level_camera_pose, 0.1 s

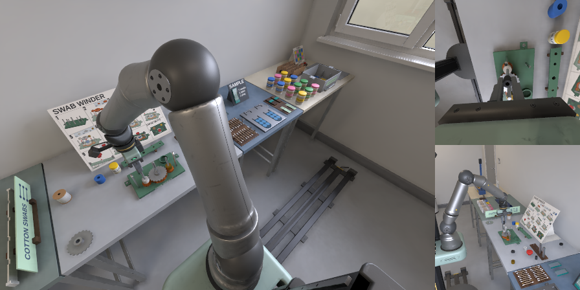R -304 545 392, 0 100 0, -63 0 77, 17. Base. Camera 675, 0 73 68, 100 0 0
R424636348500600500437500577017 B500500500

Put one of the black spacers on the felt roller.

R424638348500600500437500577010
